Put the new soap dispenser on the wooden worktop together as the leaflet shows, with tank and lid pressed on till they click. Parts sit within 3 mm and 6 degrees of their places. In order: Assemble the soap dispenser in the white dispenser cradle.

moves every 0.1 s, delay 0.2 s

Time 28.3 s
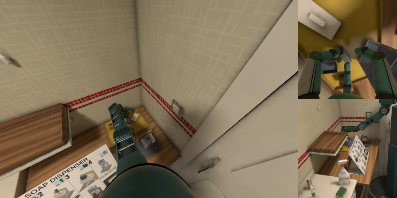C545 R449693367507599485474487404042t500471652i526515651m475514652e469618302

Rt500499500i497498501m499500500
Rt500501500i499500501m501499500
Rt500505499i497498499m505497498
Rt500507498i495497497m508495497
hold
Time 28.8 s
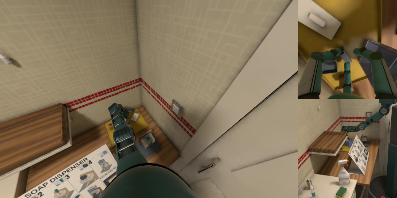C545 R449693367507599485474487404039t500472653i523514653m476514653e469618302

Rt500506498i496498498m509495497
hold
hold
R500495500
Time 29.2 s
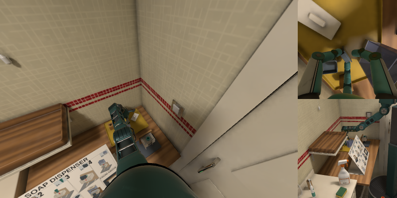C545 R449693367507599485474487404032t500475652i518511650m477513652e469618302

R501491500500501501500
R501490501500507504500
R502491502499513508500
R503491503499516510500
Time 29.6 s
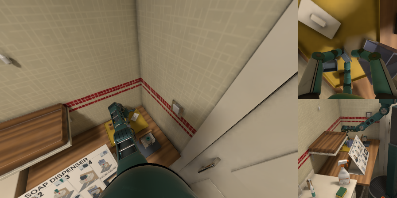C545 R449690367506599485472487405032t500474653i518510650m477513652e470619301

R503491504498518511500
R504492505498521512500
R505492507498523512500
R506493507497523512500
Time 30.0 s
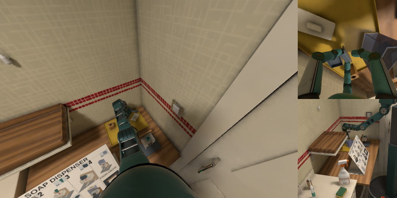C545 R449686369486598484451479415032t500474653i518510650m477513652e473620302

R506493508497523511500
R507494508498523511500
R507494508498524511500
R508495508496524510500
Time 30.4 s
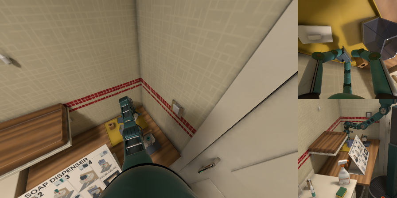C545 R451683372464593490429466438032t500474653i518510650m477513652e479620304

R508496508496524510500
R508496507497524509500
R509497506496524509500
R509497506496525508500
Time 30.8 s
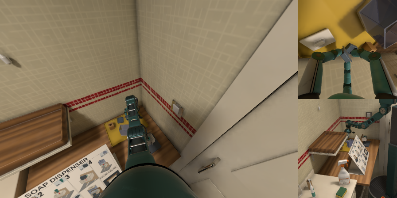C545 R454681376448586503418451469032t500474653i518510650m477513652e484621305

R509497506495525508500
R510497506495524508500
R511498505495525507500
R511499503495525506500
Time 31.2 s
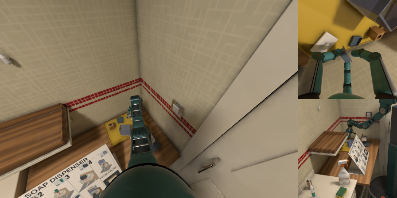C545 R458679380442579518420440504032t500474653i518510650m477513652e488623305

R512499501494525506500
R512499500494524506500
R511500499493524506500
R511500497492525506500
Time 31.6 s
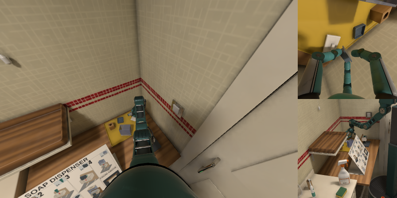C545 R463679381445576534434435538032t500474653i518510650m477513652e491625303

R511500496492525505500
R511502495492525504500
R510502494492524503500
R509502493491524503500
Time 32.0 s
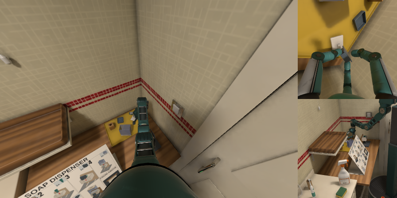C545 R468679380454576545460437566032t500474653i518510650m477513652e494628300

R509503492490525503500
R509503492490524503500
R508504492490524503500
R507505491489524502500
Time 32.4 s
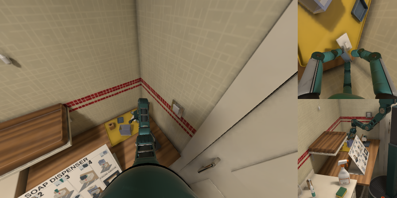C545 R473680377469581549491446584032t500474653i518510650m477513652e495630298

R506505491488523501500
R505506492488523501500
R505507493487523501500
R505507493487522501500
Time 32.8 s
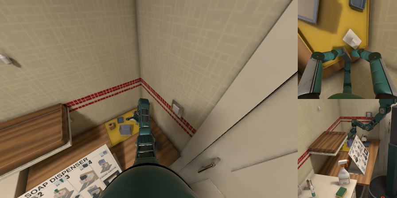C545 R476682373484589543525461589032t500474653i518510650m477513652e495630298

R504508494488521501500
R503509496488519500500m507495497
R502509498489517500500
R501509499491513500500
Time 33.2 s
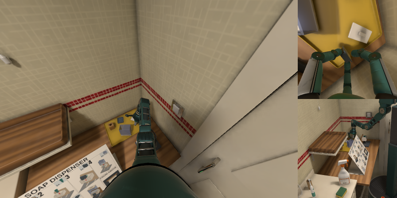C545 R479686370495596529554478581032t500474653i518510650m477513652e495627301

R500508500493509500500
R500505500496505500500
R500501500499502500500
hold
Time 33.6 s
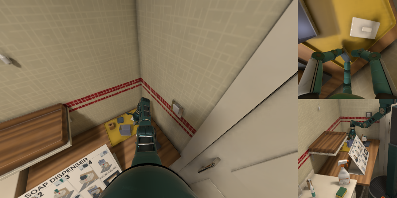C545 R479690369500599517568488573032t500474653i518510650m477513652e495621306

hold
R500502501
R501505502500501500500
R501505501
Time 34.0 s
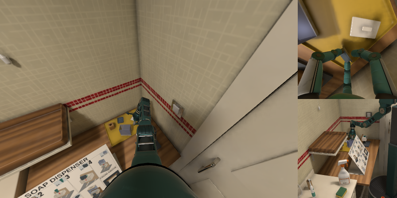C545 R479690369500599516568488572032t500474653i518510650m477513652e495621307

R500503500
R500502500
hold
hold
